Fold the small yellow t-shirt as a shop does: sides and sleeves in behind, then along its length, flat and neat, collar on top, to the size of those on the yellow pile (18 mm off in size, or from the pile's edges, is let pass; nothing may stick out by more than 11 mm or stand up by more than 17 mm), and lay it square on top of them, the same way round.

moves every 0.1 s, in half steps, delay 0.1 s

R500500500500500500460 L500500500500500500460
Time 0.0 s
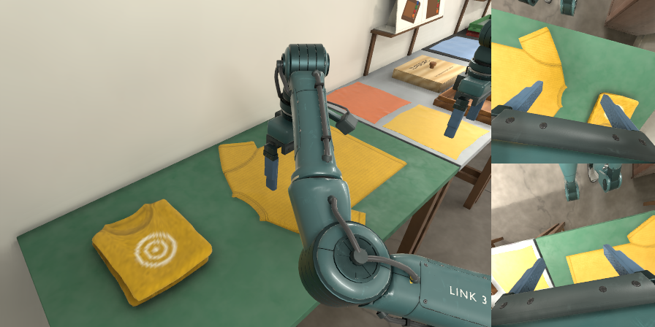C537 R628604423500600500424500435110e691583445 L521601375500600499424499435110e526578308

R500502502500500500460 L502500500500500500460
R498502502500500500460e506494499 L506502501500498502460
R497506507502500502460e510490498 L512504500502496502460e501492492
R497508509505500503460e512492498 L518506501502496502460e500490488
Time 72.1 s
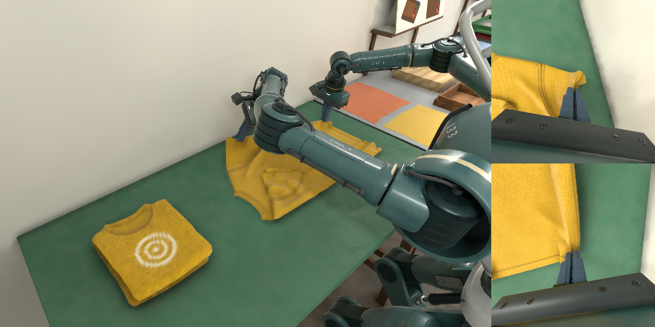C537 R569649511491599511436486575002e647585493 L493639464453588503478485596003e512581387

R510488488507500505500 L522472470510488500500e483480466
R510490486507500505500 L524474470508490501500e485484470
R510490486507500505500 L526476470508490501500
R512490488505500505500 L526478470508490499500
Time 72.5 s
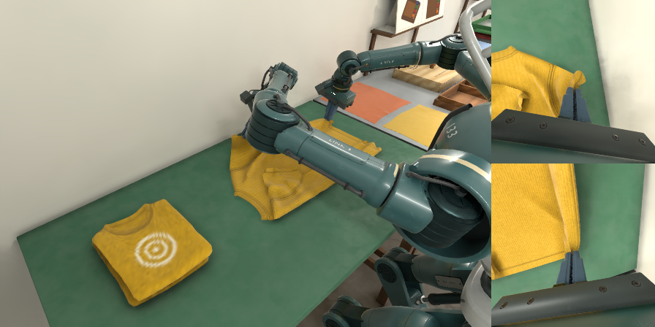C537 R571646508487598516437479574002e652583494 L497634458452588506471478593003e509577381

R510492488505500505500 L526482470508490499500
R510494488505500505500 L524486472508490501500
R510496488505500505500 L522488474506492501500
R509496491505500505500 L521490477506492499500
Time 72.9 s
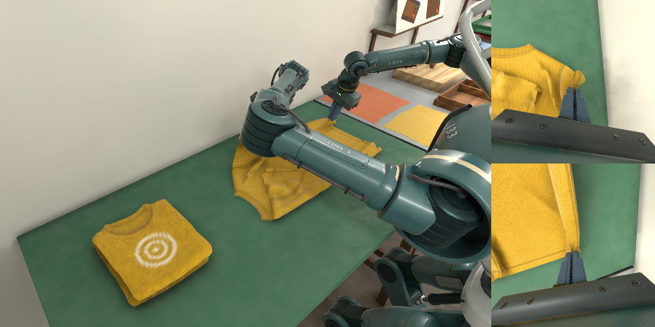C537 R573645506483597520438474574002e657582494 L503630452451587508464472589003e507575376

R507496491505500503500 L519492477504492499500
R507498493504500501500 L515496481504494501500
R505500493502500502500 L512498486
R503500495 L509498491502498500500
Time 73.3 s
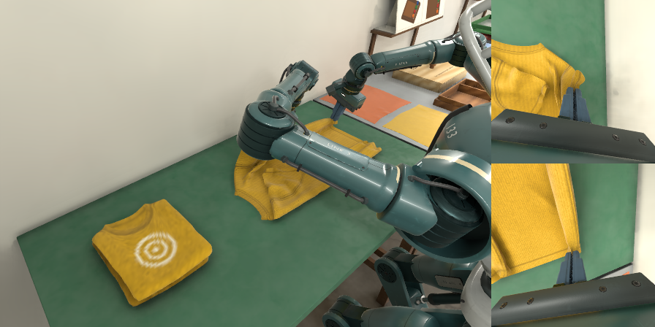C537 R575644504481595523438470573002e659582494 L507628448451587509460468586003e506574373

L505498493
hold
hold
hold
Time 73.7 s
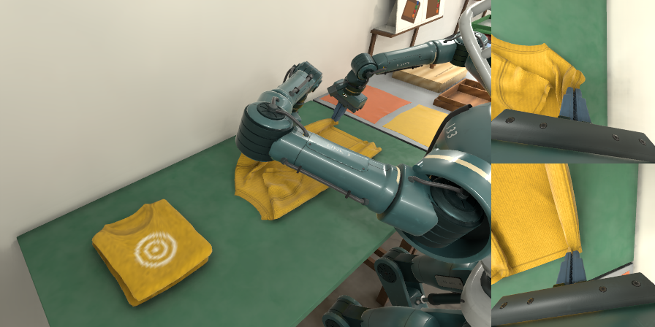C537 R575644503480595523438470573002e660582494 L508628446451587509460468586003e506574372

R502500498502500500500 L502500500502498500500
R502500498502500502500 L504500497
R503500495 L507502493502498500500
R505502495502500502500 L508504489502496502500
R507502493505500503500 L512504486504494501500
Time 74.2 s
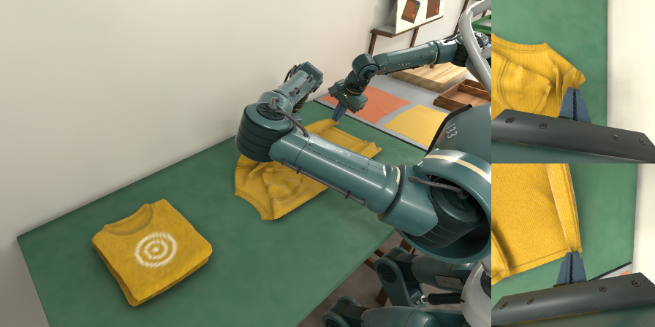C537 R575644503480595524439469572002e661582494 L509628445451587510458467585003e505574371

R509502491 L514506484506494499500e496496488
R510502488503500504500 L518508483506494499500
R510502488505500505500 L519510481506492501500
R510504488507500505500 L519512477506490501500
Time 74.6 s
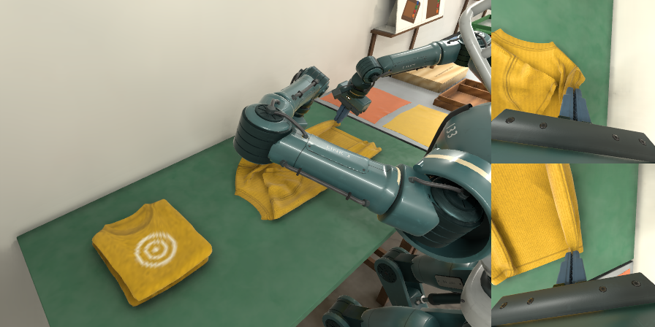C537 R577644501477594527439465571002e664582494 L512630442450586511455463581003e505574369

R510504486507500505500 L519514477508490501500
R510506486507500505500 L521516477508490501500
R512506486507500505500 L523518476508490501500
R512506486507500505500 L521520477510488500500
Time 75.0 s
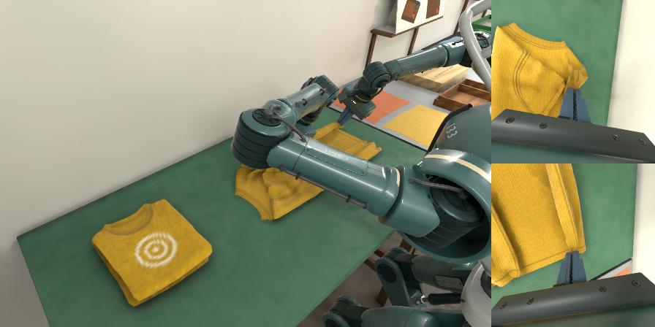C537 R579645498474591532441459569002e667583494 L516633437449585513449458575003e504575368

R512508486507500507500e512498498 L519522477510488500500
R512508488507500507500 L519524479510488500500
R510506488507500507500 L519524481510490500500
R508508489505500505500 L518524483510490500500
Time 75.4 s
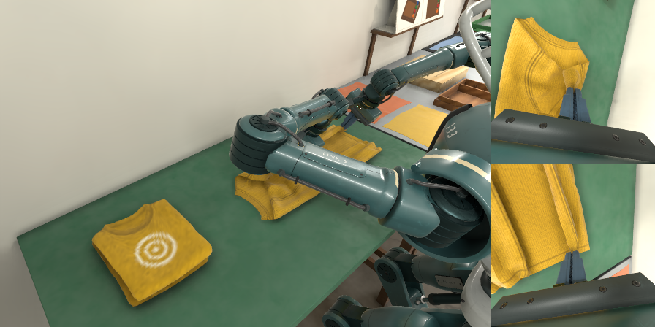C537 R582647495470588537443452567002e670583494 L520637432447583515444452567003e503578367

R509508491507500505500 L516526483508488501500
R509508491507500505500 L514526486508488501500
R507508491505500505500 L514524486508490501500
R505508493505500505500 L510524488508492501500e501508506
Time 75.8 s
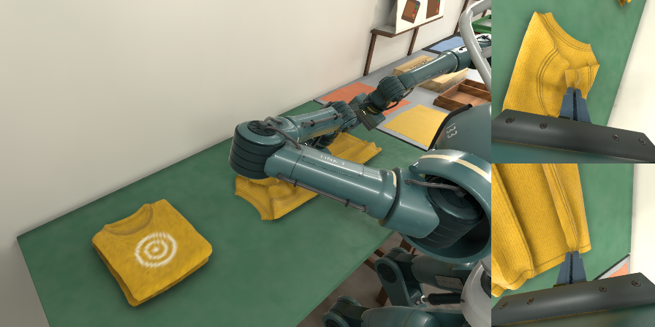C537 R584649493466585541445447565002e671584494 L524643429445582516439448559003e502581368

R505508493505500505500 L509522491508492501500
R503506495505500505500 L507520493506492501500
R503506495505500503500 L505520493506494501500
R502506498505500503500 L505516495504496501500
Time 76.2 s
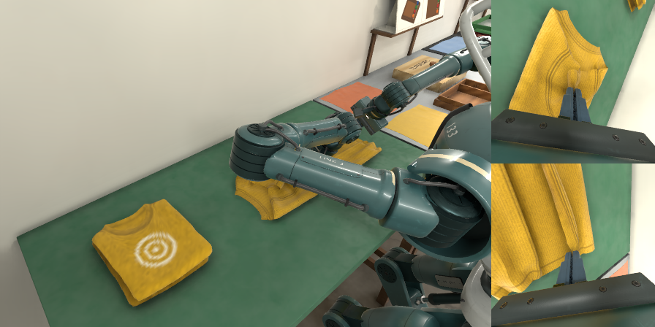C537 R585650492463582544447443563002e672586494 L526647427444581517436444553003e502583369

R502504500 L504512497504496499500
R502502500 L502508498
L500506498502498500500
hold
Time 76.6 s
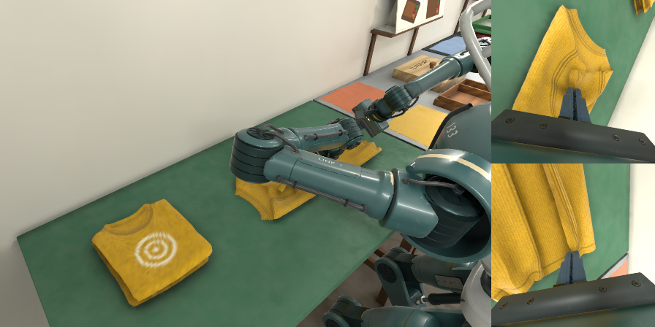C537 R585651492462581545448441562002e672587494 L526650426443580518435443550003e502585369

hold
R500500500
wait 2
L502500500
R500500498
R502502498 L504500497
R501502496 L505502495
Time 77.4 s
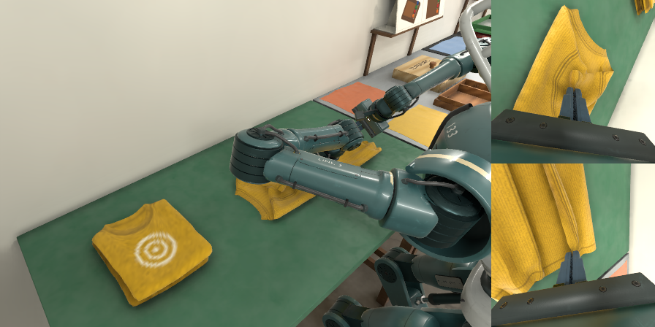C537 R585651491462581545448441562002e672587494 L527650426443580518435443550003e502585370

R501502496 L507502495
R501500496 L509500495
R502500498 L507500495498500502500
R502500498 L505500495
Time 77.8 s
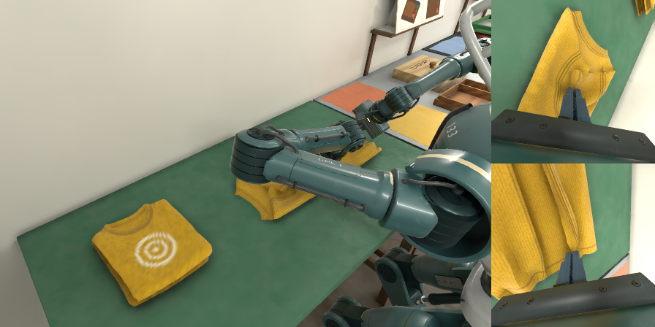C537 R585651490462581545448441562002e672587494 L528650425443580518435442550003e503585371

R502502498 L504502497
L504500497
L502500500
R500500500500498502500
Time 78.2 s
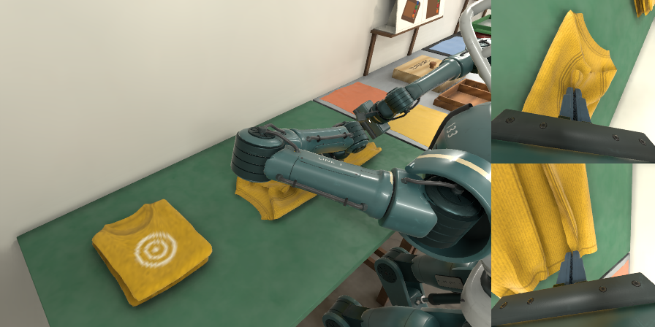C537 R586652490462581545448441562002e672587494 L529650424442580517436442550003e503585371

hold
R502500500500500500500
hold
hold
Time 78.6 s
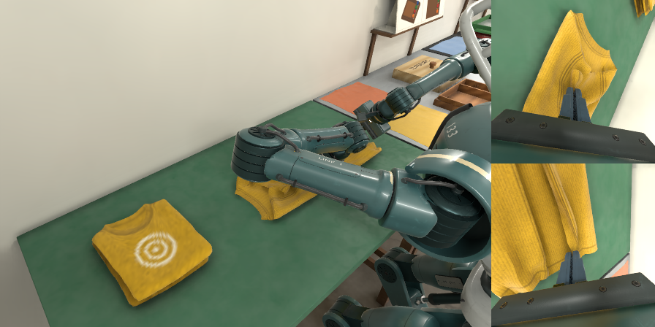C537 R586652490462581545448441562002e673587494 L529650424442580517435442550003e503585371

R498498498500500500518 L500500498502500498517
hold
R500498500 L502498498
R502498500
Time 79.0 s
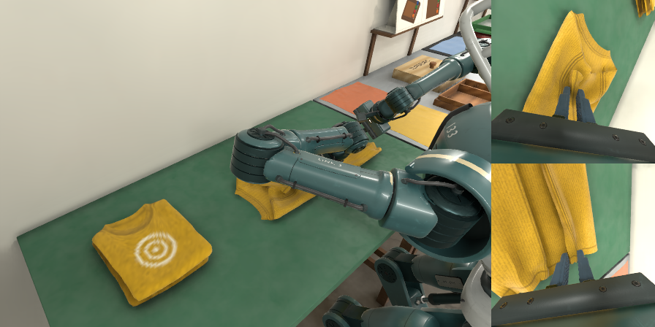C537 R586651490462581545448441562020e673587494 L529650424443580518435443550020e503585370

R504496497 L502496498
R503496495 L501496496
R503496495 L503496495500502498500
R505496495498500498500 L505496495
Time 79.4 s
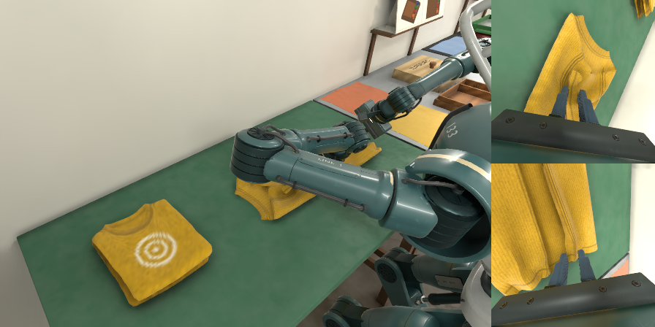C537 R586650489462581545448441562020e673587494 L530649423444581518435443550020e502585370

R509494491495500497500 L509494491499502496500
R512490484495500495500 L512490486497502492500
R515488481493500493500 L513486482496504488500
R517486479491500491500 L515482481496504486500
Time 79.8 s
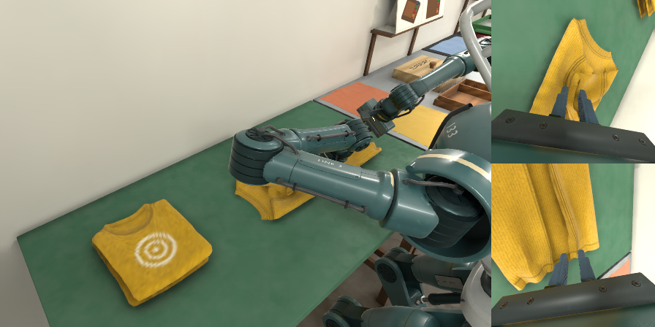C537 R589649486465584542446445564020e674585494 L532647421448584518433447552020e502584367

R516480483488500490500 L514480484496504484500
R512478486486500486500 L512478488495506481500
R509476493483502484500 L507476493495508479500
R504474497483500484500 L503474495494508477500
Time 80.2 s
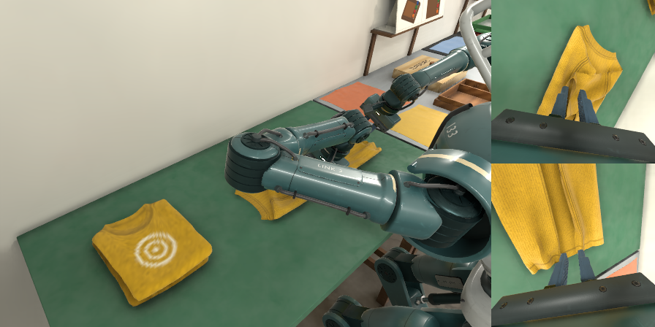C537 R591644483473590533441457569020e675582493 L534642418461590517429459557020e500582359

R497472505484500486500 L498472500492508477500
R493472507484500486500 L495472505493508479500
R491474509484500486500e484480498 L493474509495506481500
R491474509486500488500e479480497 L493476509495506481500
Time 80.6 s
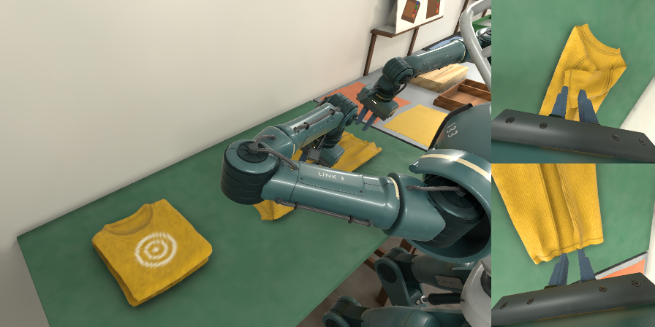C537 R590638484482596521438472573020e672578493 L534637419477596514427473563020e499581353

R491478509490500489500 L493480507496504484500
R493482509493500491500 L493482507498504488500e500492488
R495490507493500495500 L497488505499504492500
R497494505495500497500 L498494502497502494500
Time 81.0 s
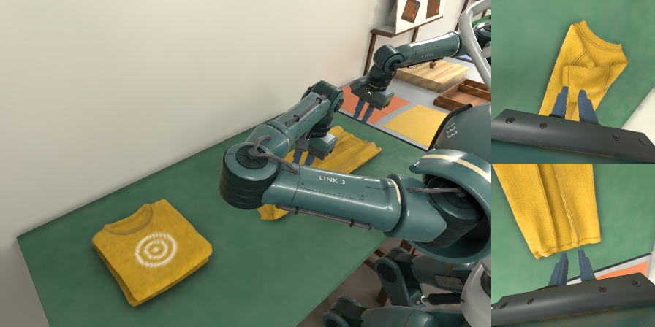C537 R589634486488598514436481575020e669576493 L532633420486598513427481565020e499580350

L498498502
hold
R500500500
hold
R500500500500502500520 L500500500500500500520
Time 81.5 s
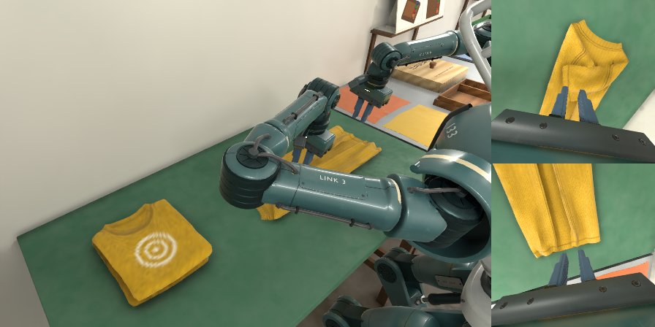C537 R589634486489598513436483575020e668576493 L532633420488599511427483566020e499580350

hold
R500500500500502502500 L500500502500502500500
R502500498500504502500 L501500508500504502500
R502502498498506502500 L504498512500504502500
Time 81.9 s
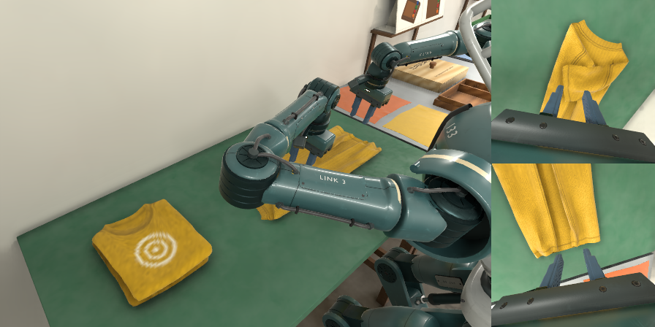C537 R589634486488598514437482576040e669576493 L532633421488599512427483566040e499580351

R502502498498510502500 L504498514500506500500
R503504495499512504500 L505498517500510500500
R503504495499514504500 L507498521498512500500
R503504495499516504500 L508498525498512502500
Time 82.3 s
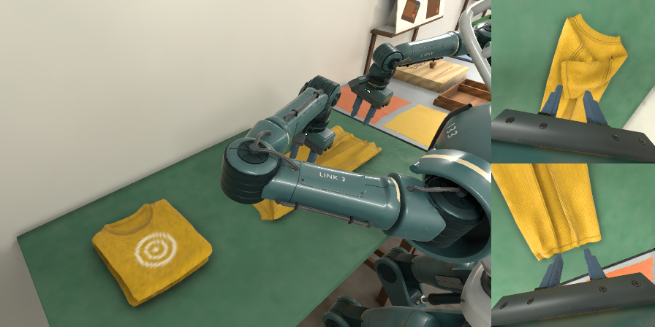C537 R589634485487598514443481580040e670576493 L533632424488598512431483571040e499580355

R503504493499518506500 L509498529498514502500
R505504491499520508500 L509496531498516502500
R505506491497522509500 L511496535498516502500
R505506493497524507500 L512496537498518502500
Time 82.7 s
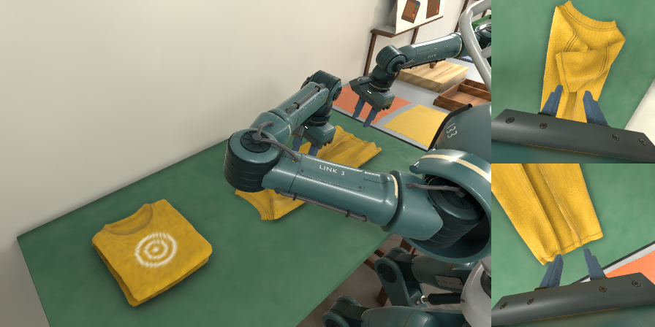C537 R590635484484598515456480588040e672577493 L535631430487598512440483578040e501579362

R507506491497526509500 L512496541498520502500
R506506489497526509500 L513496543498522502500
R507506491497526509500 L515498544498522502500
R505506491498528510500 L515498544498522502500
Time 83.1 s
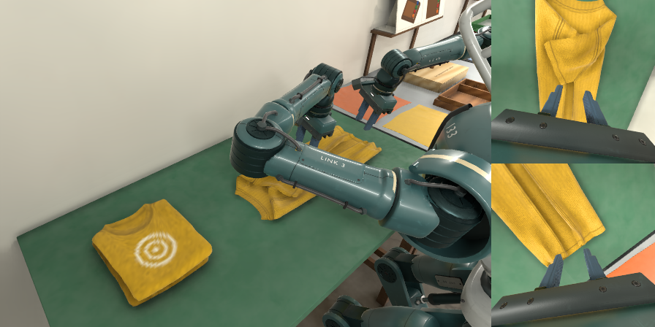C537 R592637482481597516477480595040e674578493 L538631440487598512454483587040e504579371

R506506489496530511500e512498498 L518498548499524504500e521492543
R506506489496532511500 L518496550499526504500e523490543
R507506491498532510500 L518498550496526503500
R509508491498530510500 L520500550496526503500
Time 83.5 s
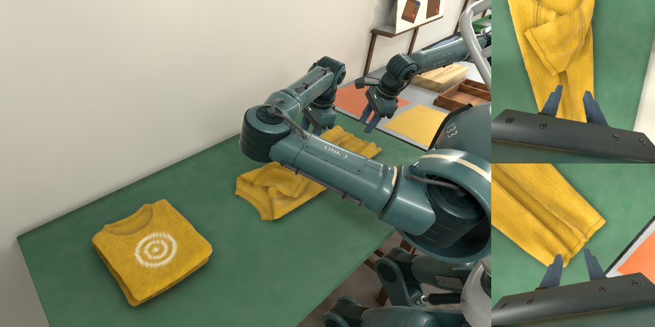C537 R593638480477596518499481598040e676579492 L541630449487598512469484594040e509578380

R508508489495530509500 L522500549499528504500
R508508489495532509500 L522502549499528504500
R506506489498532510500 L524504549498528502500
R506506489498530510500 L526504549498528502500
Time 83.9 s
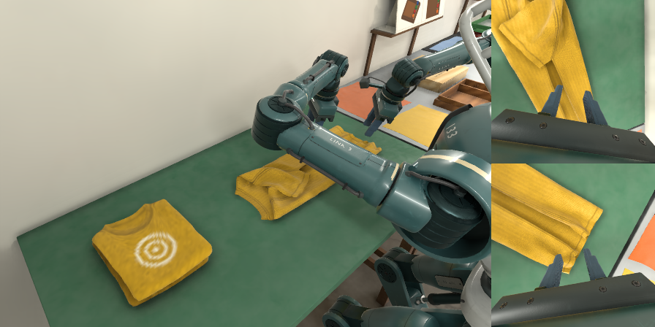C537 R594640477475595521522484596040e678580492 L546631460487598512489486598040e515579390

R507506491498530510500 L528506548497530505500
R507508493497530509500 L527508546497530505500
R507508491495528509500e500500500 L529510546499530504500
R507506491495526509500 L529510544499530504500
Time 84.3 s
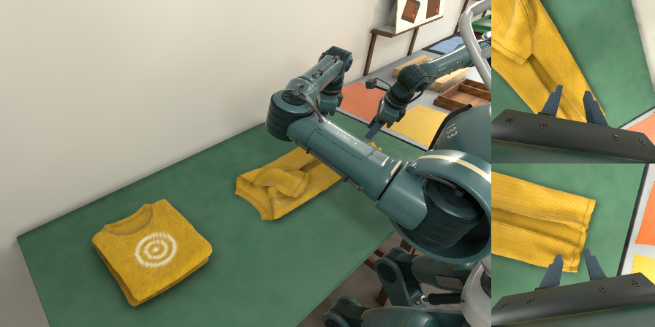C537 R596641476474593525544488589040e678581492 L552632470488598512511489599040e522580399

R507504491497526509500 L531512542499530504500
R507506491497526509500 L530514540496528503500
R505506491499522508500 L532514538496528503500e541504532
R507506493499520506500 L532514536499528504500
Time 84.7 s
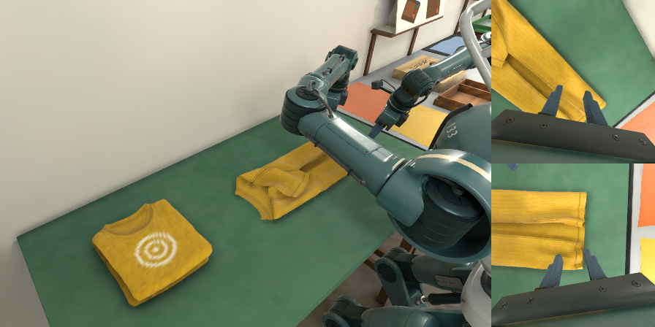C537 R597643473472592529562494578040e678582493 L559635480488599512535492593040e531582406

R505504495499518506500 L532514534499526504500
R503502495497518507500 L529516532498526502500
R503502495497516505500 L529514532498524502500
R503504495498512502500 L527512530498524502500
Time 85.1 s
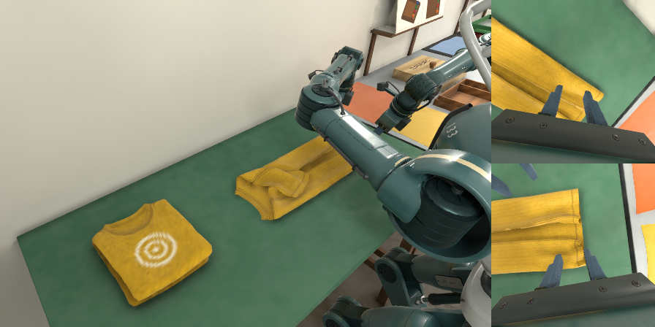C537 R598643472472591531572498569040e677583493 L565638487488598513552495585040e539584412

R504504497500510502500 L526514526498522502500
R502502498500508502500 L524514525498520502500
R502500498498504502500 L524512523499518504500
R502500498498502502500 L521510521498516502500
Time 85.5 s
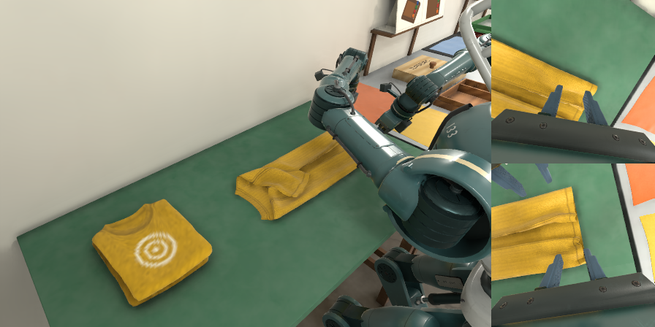C537 R599644472473591533576499565040e677583493 L570641492489598513564497577040e548586416

L519510519500516502500
L517510516500514502500
L514508514498512502500
L514506512498510500500
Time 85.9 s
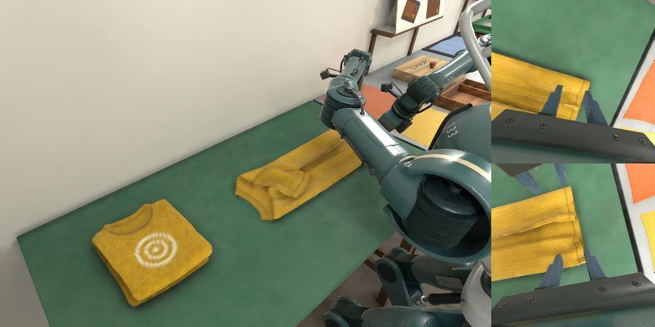C537 R599644472472591532576500565040e677583493 L574643495488598514572499570040e555588418

L510506511500508500500
L507504507500506500500e510512500
L503502504
hold
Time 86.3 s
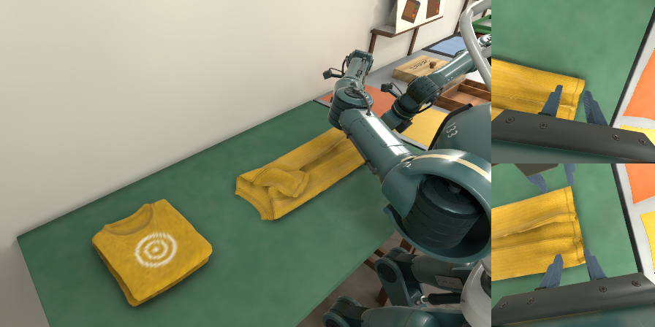C537 R599644472472591532576500565040e677584493 L576644497489599513575499566040e558590419

L498500500
hold
hold
R498502500 L500502500
R498506500 L498506500
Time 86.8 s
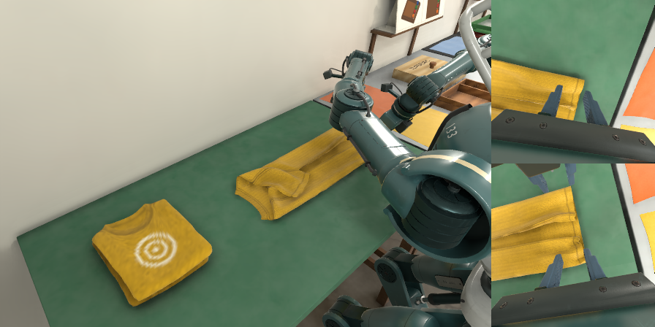C537 R599644472472591532576500565040e677584493 L576644497489598513575500566040e558590419

R498508500 L496510501500502502500
R496508503e492496499 L496512499
R496506503 L498512498
R496506501 L498512498
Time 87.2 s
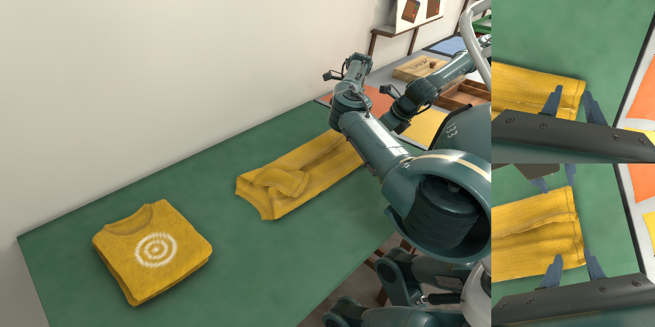C537 R598645472472591532576500564040e676583493 L575646497488598514576500565040e557591419

R498510500 L498512500500502500500
R498510500 L498512500
R500510498 L498512498
R500512498 L500510498
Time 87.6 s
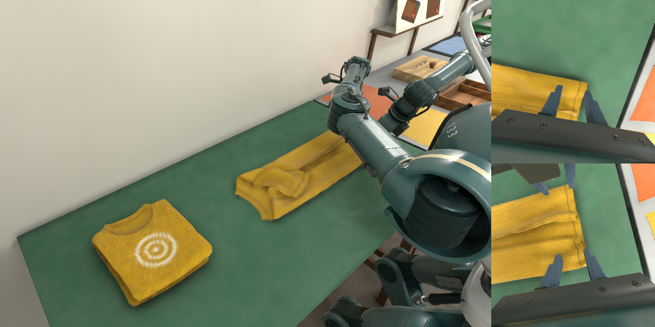C537 R598647472473591532576500565040e675584493 L575649497488598514577500564040e556593419

R498512498 L498510498
R498510498 L498512498
R500510498 L498512498
R500512500 L498512498
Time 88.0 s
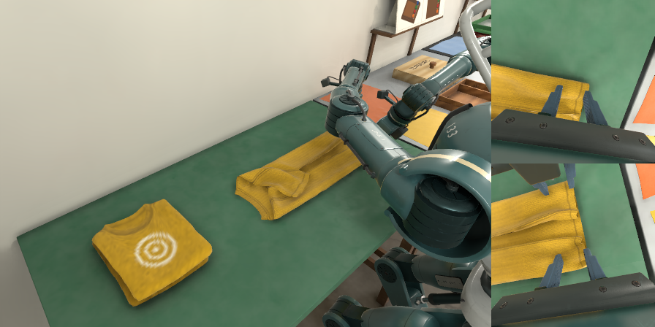C537 R597650472472591532576500564040e674586494 L574651497488598514577500564040e555594418

R500512500 L498512498
R498512500 L500512500
R498510500 L500510500
R500508500 L500508500
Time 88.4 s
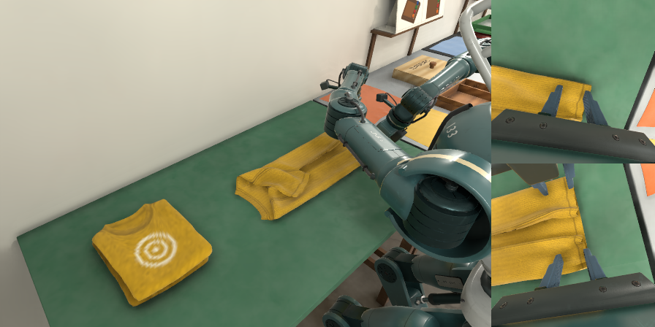C537 R597652472472591532576500565040e674587494 L574654497488598514577500564040e555595418

R502506500 L500506500
R500506500 L500506500
R500506500 L500506500
R500506500 L500506500
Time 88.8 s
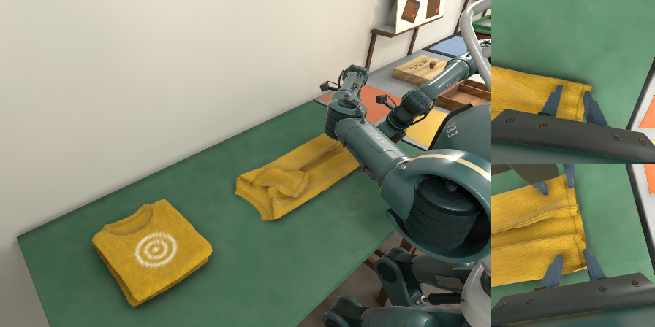C537 R597653472472591532576500565040e673588494 L574655496488598514577500564040e555596418

R500506500 L500506500
R500506500 L500506500
R500500500 L500500500
hold
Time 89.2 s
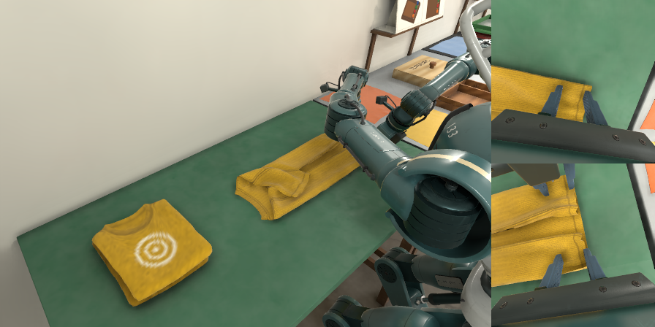C537 R597654472472590532576500565040e674588494 L574655496488598514577500564040e555596418

hold
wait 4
R498504502 L498504502
hold
L500506502
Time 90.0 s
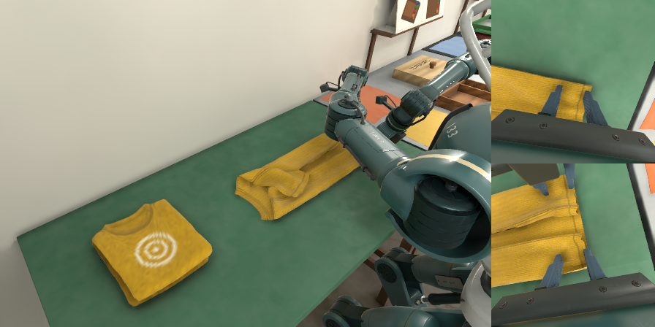C537 R597654472472591532576500565040e673588494 L574655497488598514577500564040e555596418

R500504502
R500506502 L498506500
hold
hold
R498506502
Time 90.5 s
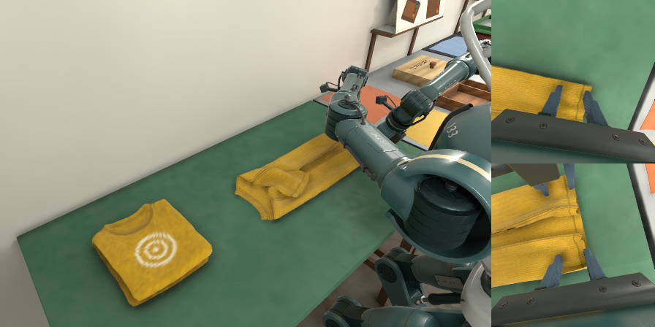C537 R597654472472590532576501565040e674588494 L574655497488598514577500564040e555597418

L498508502
hold
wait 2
R500506500500500498494 L498508500500500500494
R498508498 L496508499
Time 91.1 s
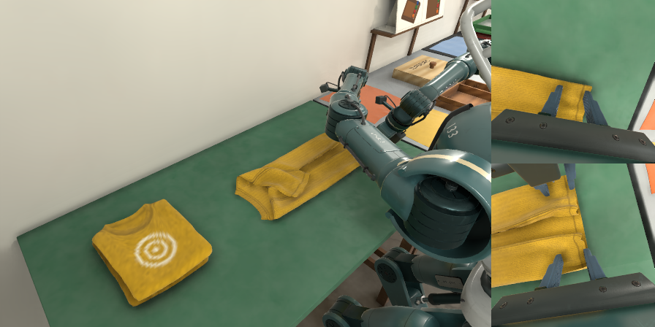C537 R597654472472590532576501565039e673588494 L574655497488598514577500564040e555597418

R496508499500500498494 L493508495500498500494
R493506497 L491508495
R495506497500502498494 L491508495498500500494
R493508497 L491508495
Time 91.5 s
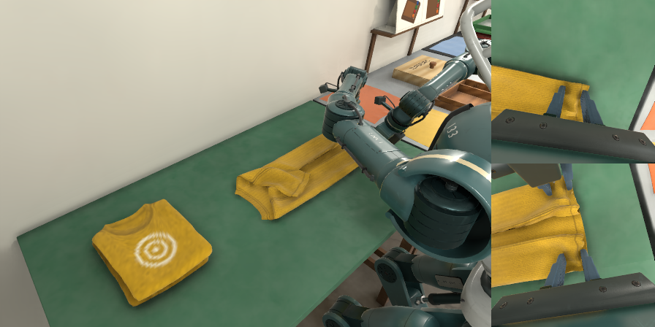C537 R596654471472591532576500565025e671588494 L573655496489598514576499565026e553597418

R495508497502500498494 L493508495498500500494
R495508495 L491508495
R495508497500500498494 L491508495500500500494
R493508495 L491508493
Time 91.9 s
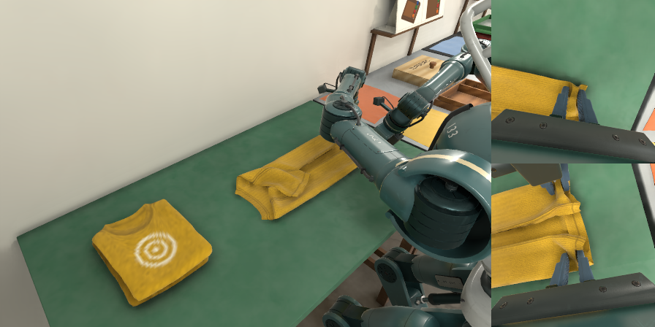C537 R595654470473590533576500564013e669588495 L572655495489598514576500565014e551597417

R495508497498500498496 L493508495500500500496
hold
R502508502500500500497 L498508498498500500497
hold
